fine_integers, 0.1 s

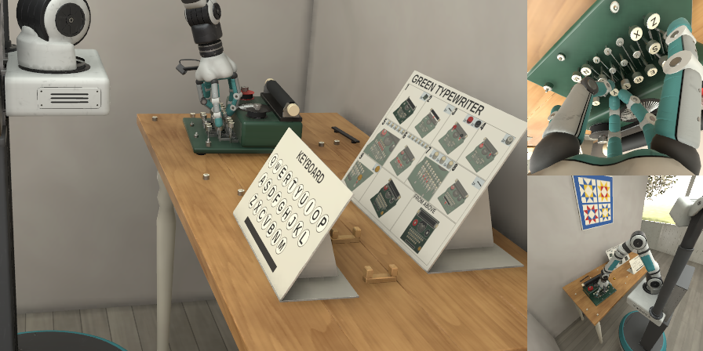R 478 205 79, 26 -2 -96, 96 -5 27, 10, tips 0 -15 147, 99 -32 140, 8 9 147, -8 9 146, -99 -32 140. Base. Camera 26 -1667 580, 27 90 -33, 96 -27 7
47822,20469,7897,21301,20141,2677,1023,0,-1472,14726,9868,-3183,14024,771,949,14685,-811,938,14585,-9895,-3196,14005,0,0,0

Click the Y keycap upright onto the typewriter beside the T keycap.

47874,20431,7728,21451,20096,2635,1124,0,-1572,14726,10032,-3302,13889,771,1049,14685,-911,1038,14584,-10008,-3298,13875,5,13,-1
